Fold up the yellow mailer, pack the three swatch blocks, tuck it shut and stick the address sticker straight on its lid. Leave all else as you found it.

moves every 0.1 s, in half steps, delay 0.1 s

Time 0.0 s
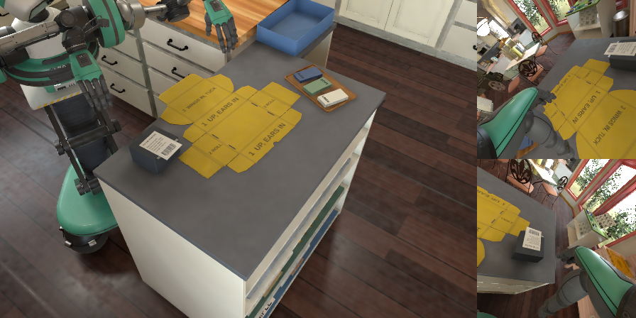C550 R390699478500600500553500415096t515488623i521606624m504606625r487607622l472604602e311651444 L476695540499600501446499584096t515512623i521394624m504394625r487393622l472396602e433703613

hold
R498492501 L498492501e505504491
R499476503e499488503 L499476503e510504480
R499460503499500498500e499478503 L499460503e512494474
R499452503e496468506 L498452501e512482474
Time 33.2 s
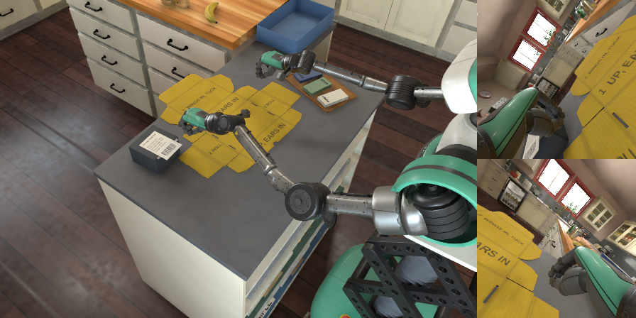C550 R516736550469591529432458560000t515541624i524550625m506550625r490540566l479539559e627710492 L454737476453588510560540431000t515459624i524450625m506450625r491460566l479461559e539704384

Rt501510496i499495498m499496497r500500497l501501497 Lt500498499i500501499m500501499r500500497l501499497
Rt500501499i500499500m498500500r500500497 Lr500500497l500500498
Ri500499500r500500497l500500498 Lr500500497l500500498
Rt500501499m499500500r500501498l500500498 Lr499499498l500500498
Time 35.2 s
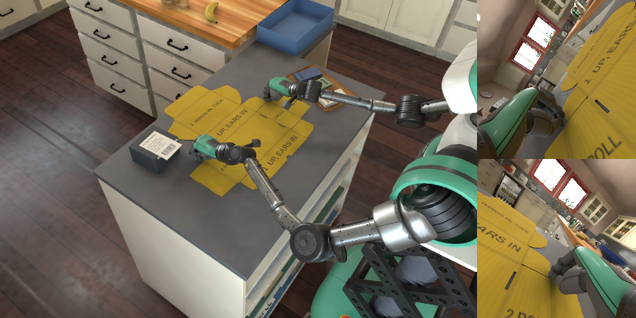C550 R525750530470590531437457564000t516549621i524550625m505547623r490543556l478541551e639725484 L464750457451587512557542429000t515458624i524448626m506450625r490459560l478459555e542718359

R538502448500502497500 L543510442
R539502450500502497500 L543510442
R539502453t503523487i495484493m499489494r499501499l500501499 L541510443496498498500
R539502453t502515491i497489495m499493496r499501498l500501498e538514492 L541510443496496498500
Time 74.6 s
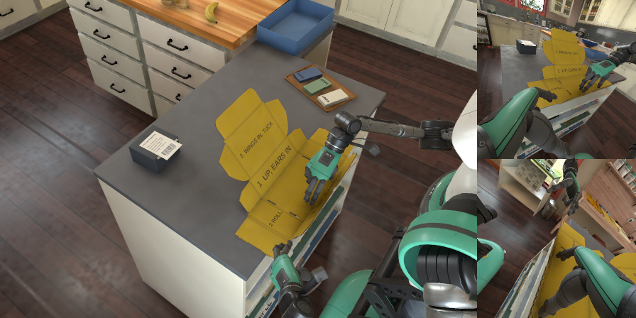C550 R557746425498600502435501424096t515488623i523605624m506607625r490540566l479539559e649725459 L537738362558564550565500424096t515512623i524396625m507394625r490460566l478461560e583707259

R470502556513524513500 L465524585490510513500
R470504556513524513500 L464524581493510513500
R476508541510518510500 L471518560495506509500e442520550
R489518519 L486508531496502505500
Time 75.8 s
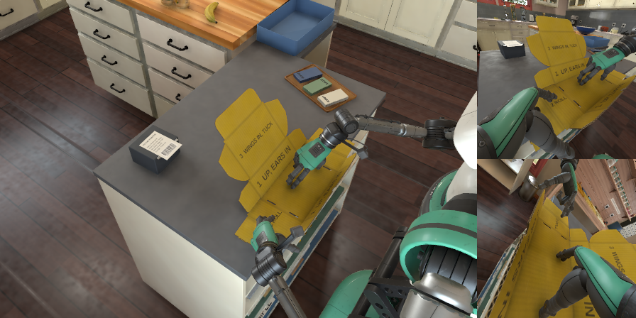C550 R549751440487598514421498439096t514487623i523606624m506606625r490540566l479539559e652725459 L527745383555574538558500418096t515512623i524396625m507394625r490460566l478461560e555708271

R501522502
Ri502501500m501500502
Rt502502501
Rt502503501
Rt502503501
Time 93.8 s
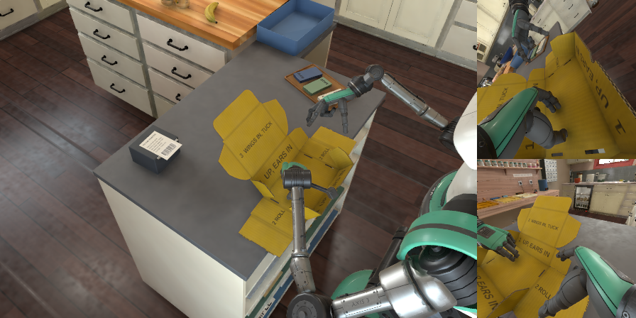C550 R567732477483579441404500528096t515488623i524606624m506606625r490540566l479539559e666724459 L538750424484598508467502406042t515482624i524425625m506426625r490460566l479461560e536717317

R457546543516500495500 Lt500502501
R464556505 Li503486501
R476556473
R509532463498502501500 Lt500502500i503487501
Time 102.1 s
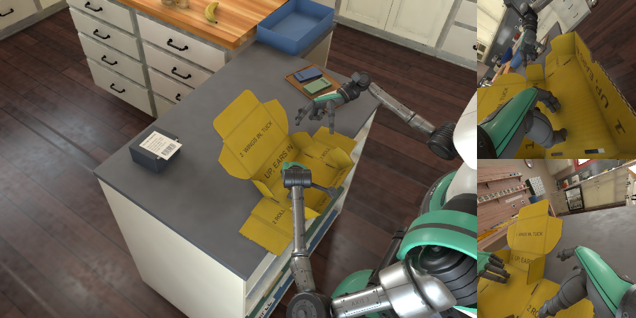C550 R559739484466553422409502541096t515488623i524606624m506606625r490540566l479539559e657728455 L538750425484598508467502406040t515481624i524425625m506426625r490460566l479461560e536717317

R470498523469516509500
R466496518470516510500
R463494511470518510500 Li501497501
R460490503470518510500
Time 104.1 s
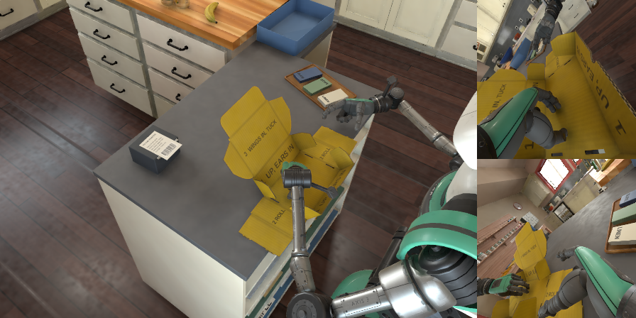C550 R584735484442514420420505559096t515488623i524606624m506606625r490540566l479539559e675736437 L538750425485598508467502406040t515481624i524426625m506426625r490460566l479461560e536717317

R601522477504496502500
R599526477504496502500
R574552481499498506500 Li501498501
R537584489490502510500
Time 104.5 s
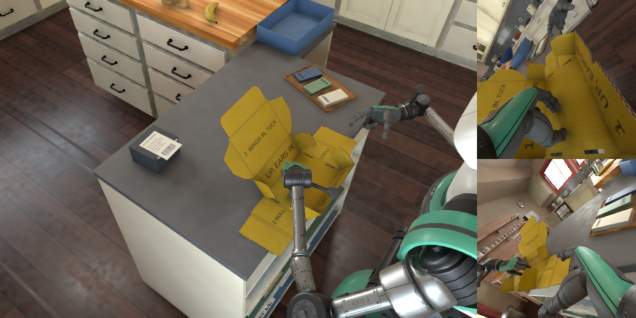C550 R607740479443517420418501558096t515488623i524606624m506606625r490540566l479539559e687735427 L538750425484598508467502406040t515480624i523425625m506426625r490460566l479461560e536717317

R503594485486504511500
R478582471486502508500 Lt501501500
R461552452491502505500 Lt501501500
R451518439m499502500e496506455
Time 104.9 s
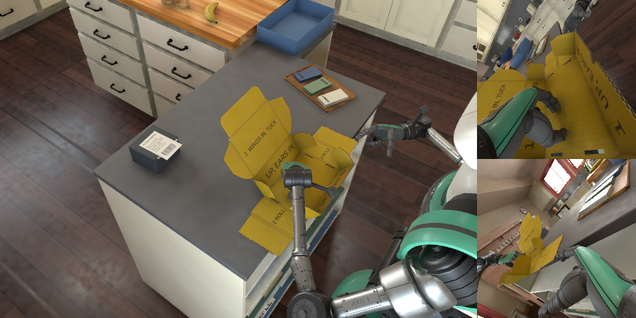C550 R611757474441506420420500560096t515488623i524606624m507605625r490540566l479539559e684737422 L538750425484598508467502406040t515480624i523426625m506426625r490460566l479461560e536717317

R462496451e514498469
R483486481t500502501i500498501m500498500e521494491
R492474496t500501501i500499501e517494499 Li501498501
R490460497t500503501i500497501m501498500e514494495
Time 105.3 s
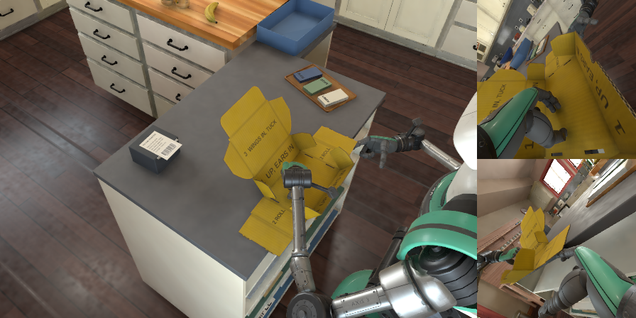C550 R603758465440505420420500560096t515488623i524606624m506605626r490540566l479539559e685738415 L538750425484598508467502406040t515480624i523425625m506426625r490460566l479461560e536717317

R483450488509498495500m500498500
R476446478521496489500t500503501i500497501
R470456480527496489500t500505501
R467472487528498496500t500511502i500495501m500496500r500500498l500500499
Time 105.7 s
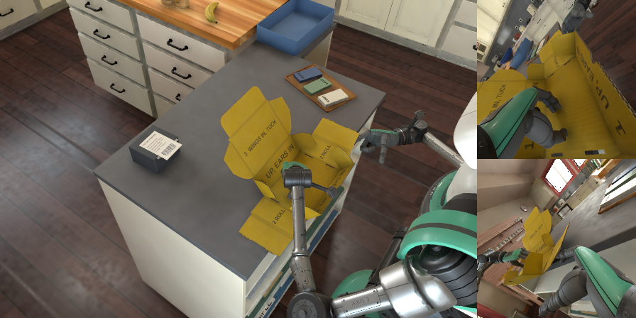C550 R601748462441513420419499559096t515491624i523603625m506602626r490540566l479539559e689736414 L538750425484598508467502406040t515481624i524426625m506426625r490460566l479461560e536717317

R467482493527498499500t500517503i500492502m500493501r500500497l500500497
R466484496526498500500t500517502i501492502m500491501r500500497l501500497
R469484496523500500500t500515500i501492501m500492500r500500497
R474486495521500501500r500500497l501501498
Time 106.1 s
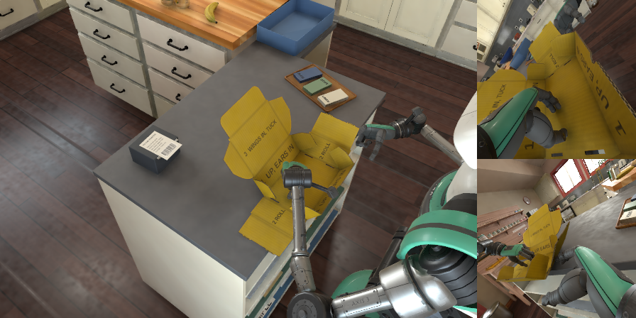C550 R594744460443531424418488557072t515508627i522594627m506595626r490540563l479539557e689736415 L538750425484598508467502406040t515481624i524426625m506426625r490460566l479461560e536717317

R475486494521500501500t500482497i501508497m500506499r500500502l500500502 Li502497502
R476484496521500501500i502512497r500501504l500499503
R474480490525502503500i502513496
R472476476530502507500t500496499i502506498m500501500r500500502l500500502
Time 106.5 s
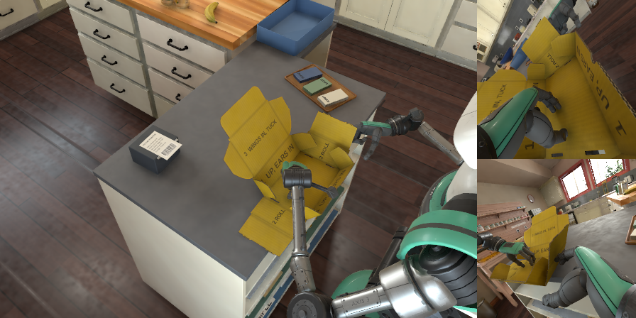C550 R589741459442542430419479554081t515501625i523596626m506596625r490540564l479539558e688736415 L538750425485598508467503406040t515481624i524427626m506426625r490460566l479461560e536717317

R475474464533502507500 Li501496500
R481472456532500508500e528488481 Lt500499500
R486480463523508507500i501499500e534482476
R490494477511520504500i501498501e531482461
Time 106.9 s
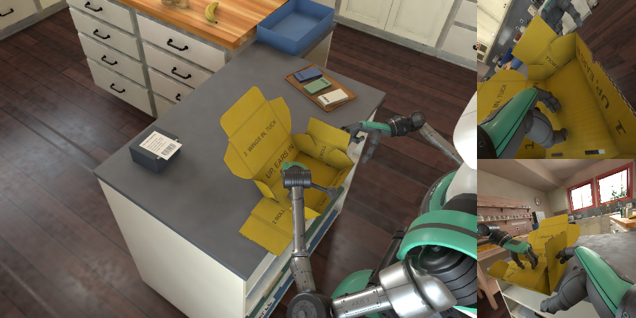C550 R584735452439554442421462548088t515497624i524602624m506598625r490540566l479539559e691735411 L538750425485598508467503406040t515481624i524426626m506426625r490460566l479461560e536717317

R490500487505526504500i501497501e528480458
R489504489504528505500i501496501e529478462
R490504490504530505500e528478464
R490504490504530502500t500499500i500498501e522480463
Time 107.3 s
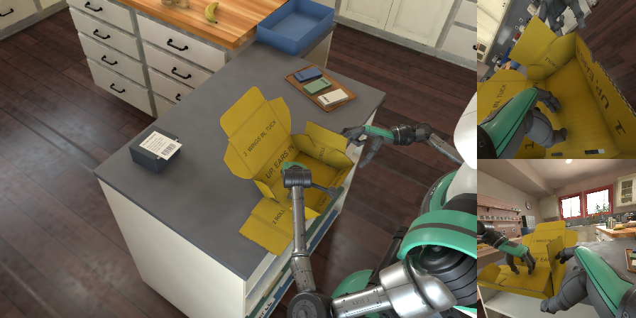C550 R582734448428555458432456558087t515497624i525599625m506598625r490540566l479539560e697731403 L538750425484598508467502406040t515480624i524425625m506426625r490460566l479461560e536716317

R480500500503522500500t500498500i499499501m500501500e505494486 Lt500501500
R465498514500512497500e485512517
R457498523498506497500e470524533
R458498525498504497500i500501500m500501500e464526532
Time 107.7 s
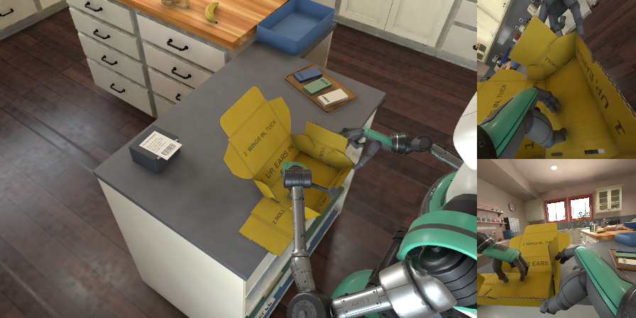C550 R578734449422556472443454568088t515495624i524598626m506598625r490540566l479539560e699730400 L538750425484598508467502406040t515480624i524425625m506426625r490460566l479461560e536717317

R468498514503498498500t500500501i500502500m500502500e480516536
R478496501512490499500i500503500e503502543 Lt500500501
R484496492516482501500m500501500
R484496489516476501500m500501500
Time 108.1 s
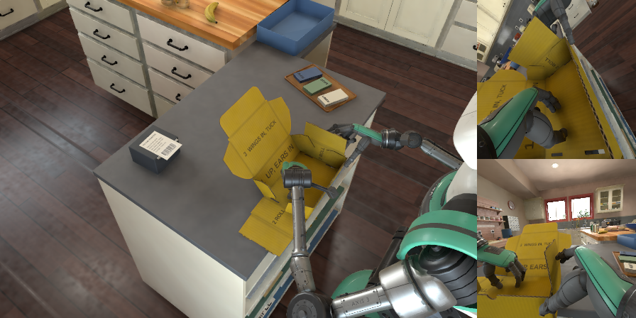C550 R572733451423558472441453565093t515491624i523599626m506600625r490540566l479539560e695733408 L538750425484598508467502406040t515481624i524426625m506426625r490460566l479461560e536717317

R481498489513470497500t500504501m500499500
R480500487510464493500t500510502i501496501m500496500r500500498l500500499
R479504486509466488500t501518503i501492501m500492500r500500497l500500497 Lt500501500
R479506486508470484500t501522503i501489502m500490500l501500497
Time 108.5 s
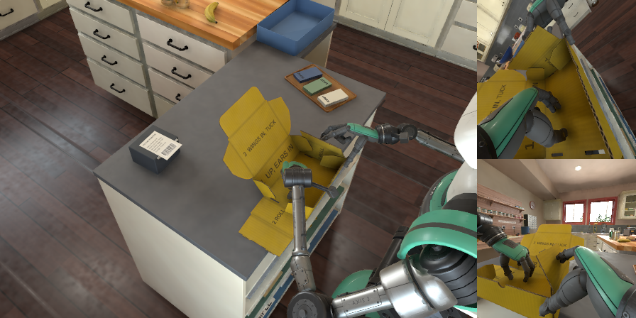C550 R570733449432562462428449547093t514492624i522601626m506599625r490540566l479539559e697730426 L538750425484598507467502406040t515481625i524426625m506426625r490460566l479461560e536716317

R482508486507474477500t501514502i501495501m500494500r500500497l501501497
R486512488504480469500t501509501i501499500r500500497
R491512492503490475500t501501500i501502499m501498501r500500497l500500498 Lt500499500
R494512495500496487500t501497499i500503499m501499501r500500497l500500498 Li502495502
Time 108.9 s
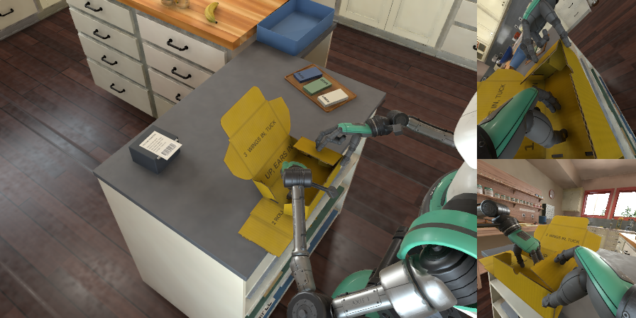C550 R568734447450574456414459530075t514504626i523593627m506595624r490540562l479540556e692728440 L538750425484598507467502406040t515482625i523427625m506426625r490460566l479461560e536716317

Rr500501498
Rt500494499i500504499m499502501l500501499 Lt500498500i503494502
Rt500492499i500505499m499504501r499500506l500499505 Li503494501
Rt500493499 Li503493501
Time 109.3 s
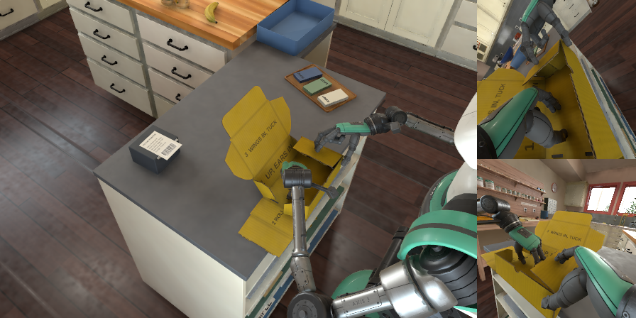C550 R568734447453576456412462529081t515500625i523596626m507597624r491541559l479540554e691727442 L538750425484598508467503406040t515482625i523427626m506426625r490460566l479461560e536716317

R496510498m498503501
Rr500500502l500500502 Lt501498499
Rm498500502 Li503493500
Rm498499502
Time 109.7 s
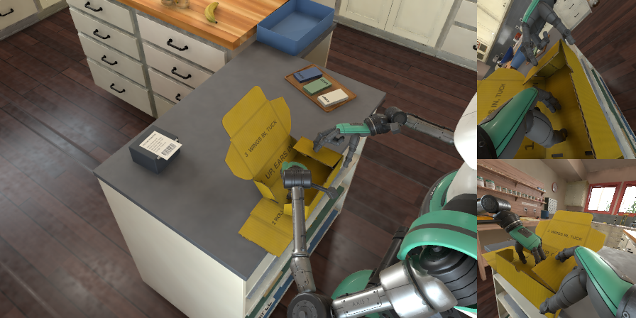C550 R568734446453576456412463529092t515494624i523600625m507602625r490540565l478539559e691727442 L538750425484598508467503406040t515481625i523427626m506426625r490460566l479461560e536716317

Rm497498501
L500520497i503493501
Rm497497501 L502502496
L499476496494502499500t500498501i501500501m500504500
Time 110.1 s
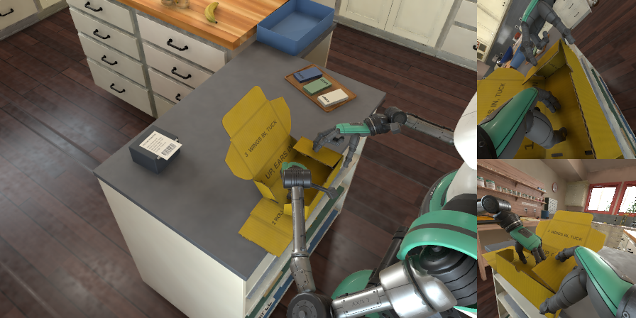C550 R567734446453576456412463529093t515493624i523600625m507603625r490540566l478539560e691727442 L537750424484598507467502406039t515479624i524425625m506426625r490460566l479461560e536716317

Rm497496501 L493440500495506496500t500497501i500504500m500505500
L487410503495510491500t500497501i498506500
Rm497493501 L484404499494514489500i499506500
L476414496496518488500t500490498i499505499m500505499r500500499l500500499
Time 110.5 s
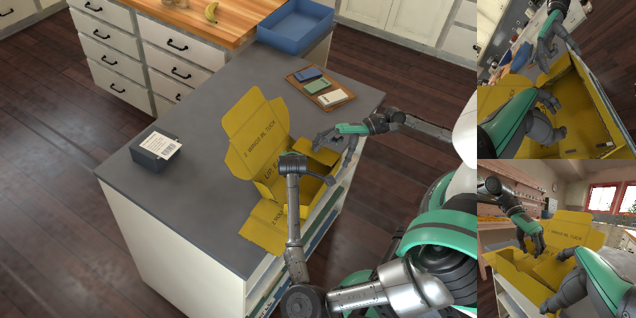C550 R567735446453576455412463529094t515493624i523600625m507604625r490540566l478539560e690727442 L536736424489599505462500407033t516477625i524427626m506430625r490460566l479461560e532712320

Rm497492501 L462440484497522487500t499499500i500503500m500501500r500499500
Rm497491501 L451466472499528486500m500499500r500500501
Rm497490501 L444484467501530484500r500500501
L446496469502528486500t500502500
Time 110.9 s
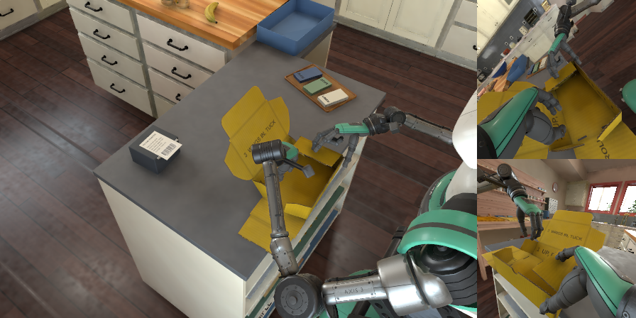C550 R567735446453576455412463528093t515493624i523600625m506604625r490540566l478539560e690727442 L527724420499600505446503416028t515474625i524431626m506431625r490460566l479461559e528706323

Rm497489500 L456514476501524489500l500500501
L471524482501516492500
Rm497489500 L485518491499508496500
Rm498489501
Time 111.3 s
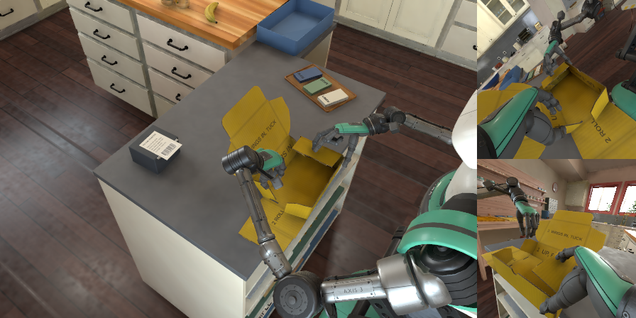C550 R567735446453576455412463528092t515493624i523600625m506602625r490540566l478539560e690727442 L519727415508600505434509425030t515476625i524431626m506431625r490460566l478461560e528705323

hold
Rm498489501
hold
Rm498489501
L500500500
hold
Rm498488501
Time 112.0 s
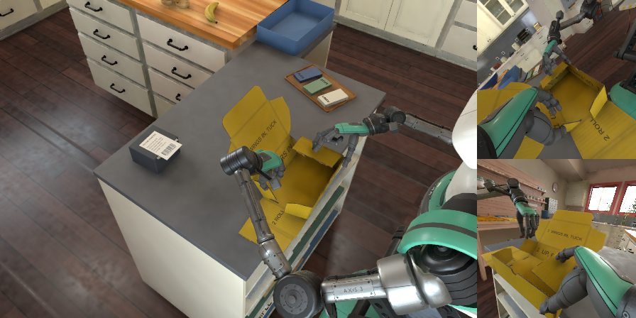C550 R567735446453576456412463528092t515493624i523600625m506601625r490540566l478539560e690727442 L519727414508600505434509426030t515476625i524431626m506431625r490460566l478461560e528705324

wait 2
L501520502498498501500t500496500i500505500m500504500
Rm498488502 L503542500500496503500t501495499i500503499m500502499r500500499l501500499
L503550500500496503500t501484496i499508498m500507498r500500497l501499498
L500546500500496503500t500496500i500504500m500504500r500500499l501500500
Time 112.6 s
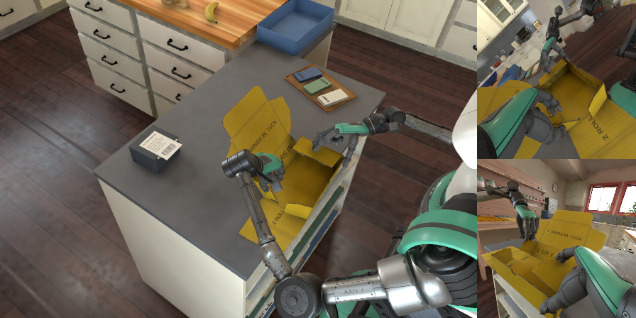C550 R567734446453576456412463528092t515493624i523600625m506601625r490540566l478539560e690727442 L520732415507600504435508425024t515473624i524434625m506433625r490460566l479461560e529707323

L501530502r500500501l500500501
L501510502498496501500t499502502i500502501m500502501
L502500503498496501500t500498501i500505500m500504501
Rm498489500 L502500503497496502500t500496500i500505500m500504500
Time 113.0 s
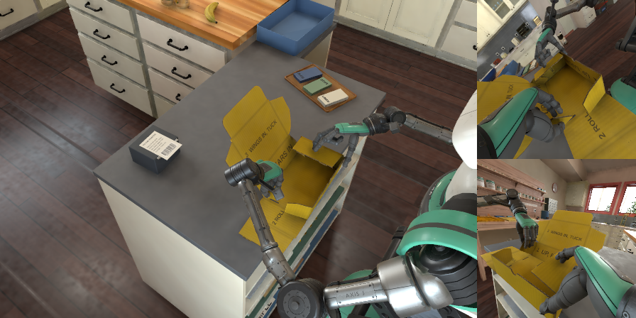C550 R567734446453576456412462529092t515493624i523600625m506600626r490540566l478539560e690727442 L520738415506600504437507423015t515468624i524439625m506437625r490460566l479461560e530709321

L502500503497496502500t500495500i500505500m500505500
L500498503498496501500t500495500i500505500m500505500
L500498503498496501500t500495500i500506500m500505500
L502500503498496501500t500495500m500505500
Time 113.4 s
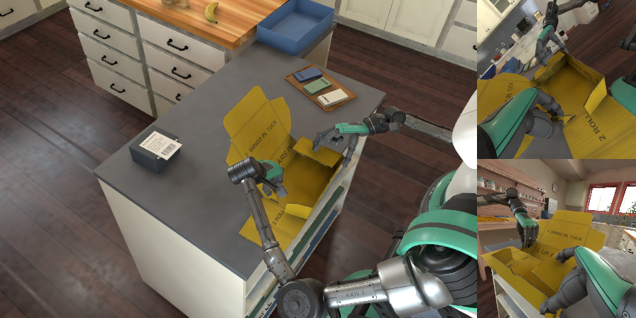C550 R567734446453576456412462529092t515493624i523600625m506600625r490540566l478539560e690727442 L520738415504600502439504421004t515463625i524445626m506443625r490460566l479461560e530709321

L508502501502494509500t500492497i499504498m500503498
L512504499505494516500t502479491i497509495m499508495r500500497l500500498
Rt500501500 L513506497506492518500t504467482i496515492m498513491l501500497
L513506497506492518500t505466481i496517491m498515491r500500497
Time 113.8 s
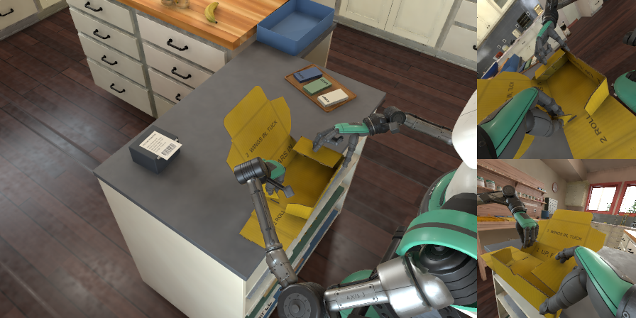C550 R567735446453576456412463529092t515493624i523600625m506600625r490540566l478539560e690727442 L521738415497600504442501418000t515460624i524447625m507446625r490460566l479461559e530709319

L513506497506492518500i495517492r500500497l501499497
L513508497507490520500t506467482r500500497
Rt499501501m498492500 L513508497507490520500r500500497l500500498
Rm499494500 L513510497506492518500m496514492r500500497l500500498
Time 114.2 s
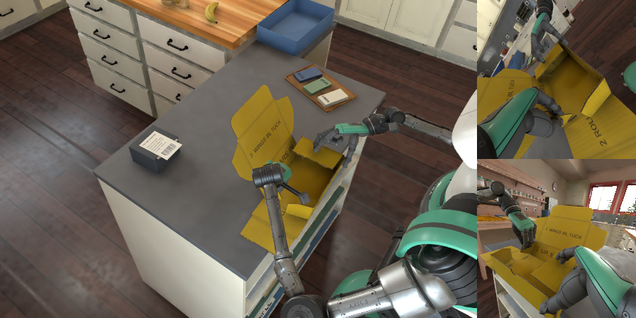C550 R567735446454577455411463528090t515493624i523600625m506597626r490540566l478539560e690727442 L524740415483598508448498415000t515459624i524448625m509447624r490460561l479460555e532710313

Rm499495500 L512510499506490518500
Rm499497500 L510510500509490518500r500499497l500499498
L510512500509490518500
Rm500498500 L510512500508490517500
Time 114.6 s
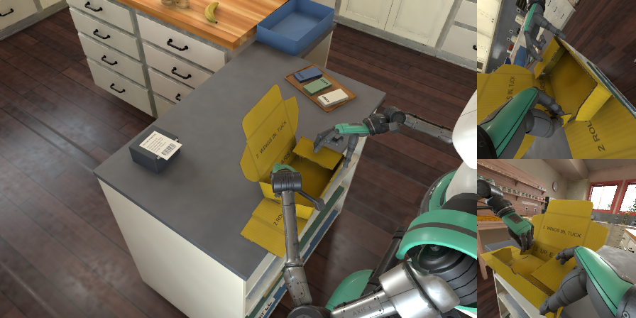C550 R567735446454577455411464528090t515493624i523600625m505596625r490540566l478539560e690727442 L526741415469594513455497411000t516459624i524448625m509447624r491460558l479460553e534712307

Rt500502500m500499500 L510512500508490517500r499499499l500499499
L508512501509490518500
Rm500500501 L507512500511490517500
L507510500509492515500r500498499l500500499
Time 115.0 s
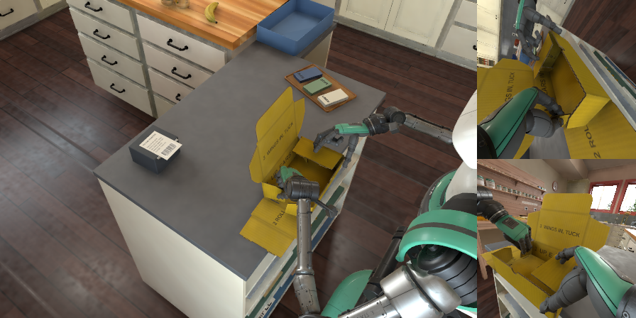C550 R567735446454577455411464529089t515495625i523600625m506597625r490540566l478539560e690727442 L528743415456588516462498408000t516459624i524448625m509447624r490458557l478458552e537714304

Rt500499500m500500501 L506506501505496509500
Rm499500500
Rt500499500m499501500 L500502500
hold
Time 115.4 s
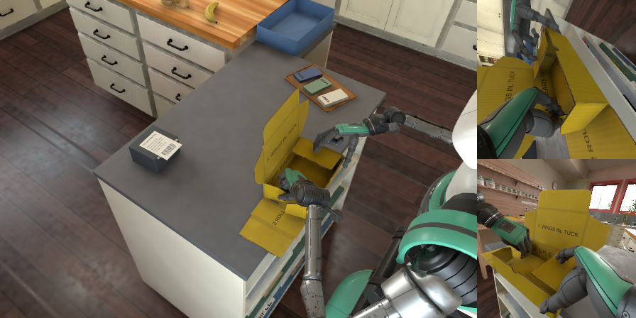C550 R567735446454577455411464529090t515494625i523600625m506598626r490540566l478539560e690727442 L529744415449584518465499406000t516459624i524448625m509447624r490457556l478458551e539716302

R499502498500498497500t500497499i500503500m499504500
R498502501504492489500
R495504504511486481500m500503500
R495506506513482477500t500499500m500502500
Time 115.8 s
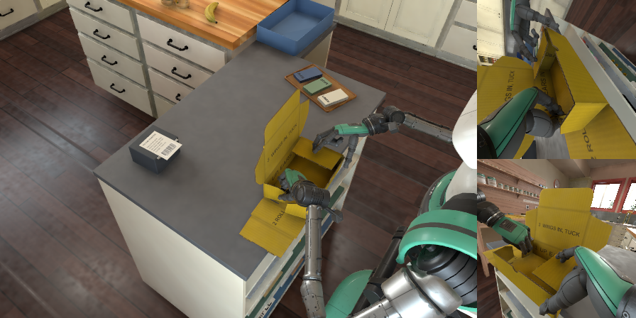C550 R567736446458579455409466526096t515492624i523603625m506602625r490540566l478539560e689727444 L529744415449584518465499406000t516459624i524448625m509447624r490457556l478458551e539716302

R496506505512482476500t500502501i500498500m500498500
R499502506513482480500
R501500504513480487500m500496500
R501500504514480492500m500495500
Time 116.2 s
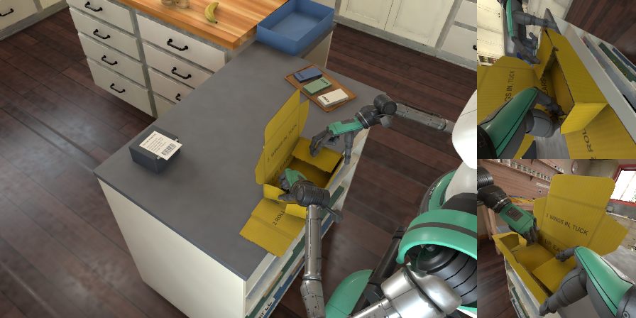C550 R567737448477588459403479511095t515492624i523601625m506604625r490540566l478539560e682723455 L529744415449584518465499406000t516459624i524448625m509447624r490457556l478458551e539716302

R502502506514480492500
R502502506513480490500m499495501
R502502506513482490500t500501500i500497500m499495501
R498500501512484493500t500507500i500491500m499490501
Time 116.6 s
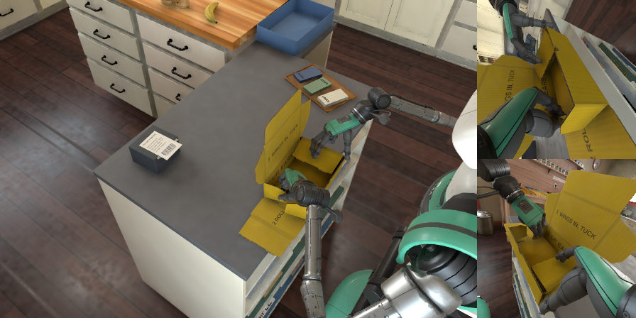C550 R568737449488593466401485494093t515493625i523601625m507602625r490540566l478539560e678720460 L529744415449584518465499406000t516459624i524448625m509447624r490457556l478458551e539716302

R496502501513488497500t500510500i500489500m500487500 Lt506467482m496515492
R493502500512490499500t500509499i500495500
R493502500512490499500t500502499i500497500m500495500
R494502502512488499500t500502500m499495500
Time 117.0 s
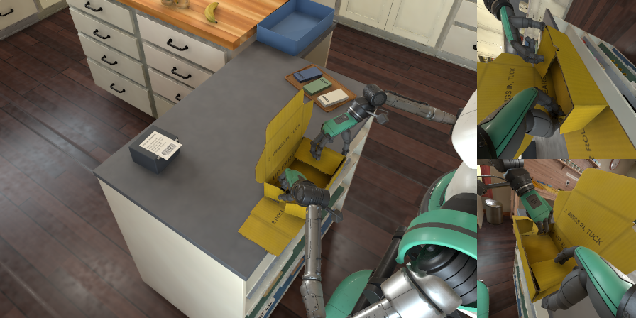C550 R568737450494596474402489483074t515503625i523590625m507595625r490540566l478539560e674719463 L529744415449584518465499406000t515459624i524448625m507446625r490457556l478458551e539716302

R496502501512488499500t500504500i500497500m499498500 L498500501500498500500
R494502499513490500500t500511500i500495500m499495500r500500498l501501498
R493504500513490500500t501518499i500491500m500491500r500500497l501500497
R491504502513488500500t502528496i499485499m500484499r500500497l501500497
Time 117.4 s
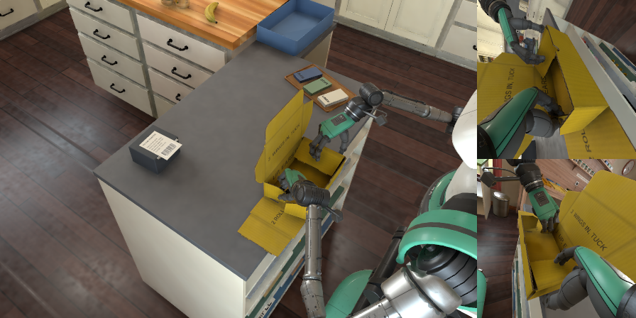C550 R566737450496598483404491473066t515508624i523587625m506592625r490540565l479539559e671718464 L529744415449584518466499406000t515459624i524448625m507446625r490457556l478458551e539716302

R492504503514486502500t502534492i499481498m499479497r500500497l501500497
R492504503515486503500t502530492i499485498m499481497r500500497
R491504502515486503500t503525493i500487498m499481497r500500497l500500498
R490502500515486503500t503512497i500495499m499487498r500501497l500500498 Li495518491m498512493
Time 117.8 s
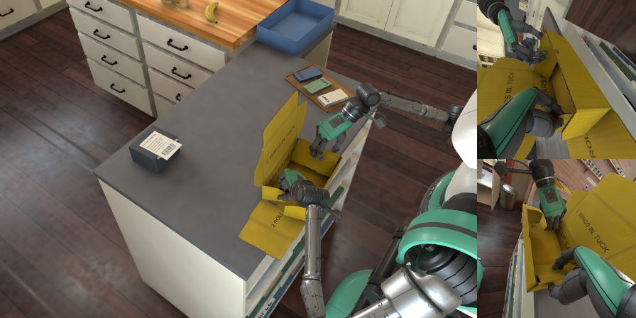C550 R565738452496600493407494463027t514531622i522567624m507578624r490540561l479539555e668717466 L529744415449584518466499406000t516459624i524447626m507448624r490457556l478458551e539716302

R490502500516488505500t502505499i501500500m500492499l500501498 L504500499
R490504500516488505500t501501500i501504501m500496500r500501497l500501498
R490506500515486503500t501500500m500498500r500500498 Lt504467482i496520490m496512492
R491508502516480501500t500501500i500499500m499500500r500500501l500499500
